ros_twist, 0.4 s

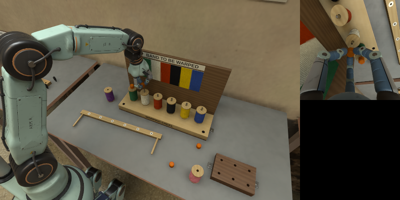R 477 -162 176, 15 -3 -99, -52 85 -11, 16, tips 0 -16 146, 15 8 146, -13 7 146. Base. Camera -62 -487 753, 59 31 -75, 43 -90 -4

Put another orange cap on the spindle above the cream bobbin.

twist: {linear: {x: -0.017, y: -0.028, z: -0.008}, angular: {x: -0.01, y: 0.02, z: 0.00}}
gripper: {position: 0.001}
thumb: {thumb_x: 0.000, thumb_y: 0.000, thumb_z: 0.000}
index: {index_x: 0.000, index_y: 0.000, index_z: 0.000}
middle: {middle_x: 0.000, middle_y: 0.000, middle_z: 0.000}
cmd_vel: {linear: {x: 0.000, y: 0.000}, angular: {z: 0.000}}
